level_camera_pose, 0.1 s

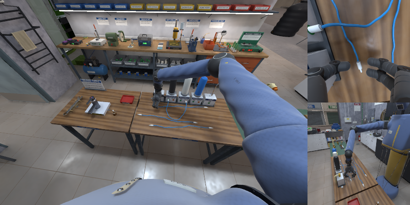R 38 813 712, 0 100 0, -38 0 -92, 41, tips 0 -33 159, 15 30 160, -15 30 160. Base. Camera 858, 0 74 68, 100 0 0
R510703428500600500462500408041t500500500i500500500m500500500 B500500500

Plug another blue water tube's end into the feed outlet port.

R509704428500600500478500403040t500501500i500501500
